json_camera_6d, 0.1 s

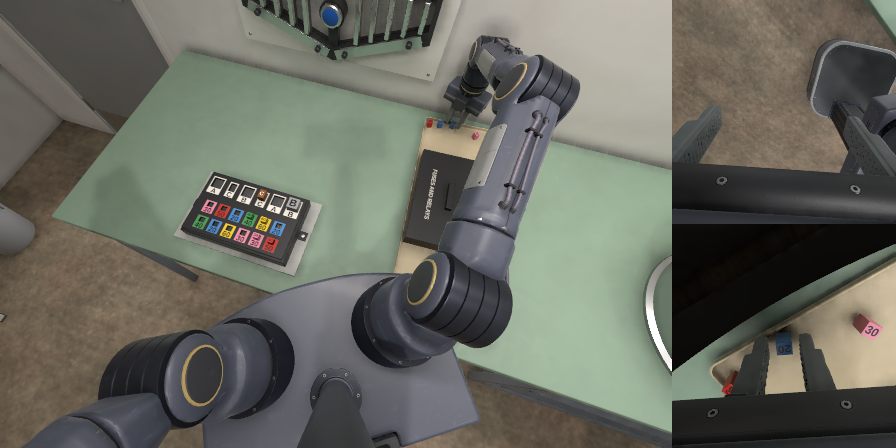R 358 -309 915, 0 40 91, 75 61 -27, 27. L -496 143 360, 0 40 91, 94 -32 14, 110. Base. Head -15 66. Camera 744, 0 -40 -91
{"right": {"position": [0.358, -0.309, 0.915], "rotation": [0.665, -0.682, 0.303, 0.747, 0.609, -0.268], "gripper": 0.027}, "left": {"position": [-0.496, 0.143, 0.360], "rotation": [-0.354, -0.856, 0.377, 0.935, -0.323, 0.145], "gripper": 0.110}, "base": [0.000, 0.000, 0.000], "head": [-0.260, 1.153]}

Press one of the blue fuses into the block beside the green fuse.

{"right": {"position": [0.358, -0.308, 0.918], "rotation": [0.665, -0.683, 0.302, 0.746, 0.609, -0.268], "gripper": 0.027}, "left": {"position": [-0.496, 0.143, 0.360], "rotation": [-0.354, -0.856, 0.377, 0.935, -0.323, 0.144], "gripper": 0.110}, "base": [0.000, 0.000, 0.000], "head": [-0.260, 1.153]}
